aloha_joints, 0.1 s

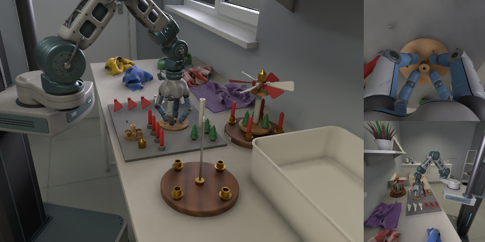R joints 32 -78 35 109 0 36 47, 462 184 36, 0 0 -100, 100 -1 0, 36, tips 0 -27 158, 27 0 157, 0 28 158, -28 0 158. Torso joints 582. Base. Camera 683 -854 563, -16 88 -45, 98 19 3
[0.559, -1.364, 0.610, 1.904, -0.001, 0.627, 0.813, 0.23, 0.000, -0.027, 0.158, 0.027, 0.000, 0.157, 0.000, 0.028, 0.158, -0.028, 0.000, 0.158, 0.582, 0.000, 0.000, 0.000]

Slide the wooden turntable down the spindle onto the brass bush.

[0.559, -1.364, 0.613, 1.903, -0.001, 0.625, 0.812, 0.15, 0.000, -0.021, 0.158, 0.022, 0.000, 0.157, 0.000, 0.022, 0.158, -0.023, 0.000, 0.158, 0.582, 0.000, 0.000, 0.000]
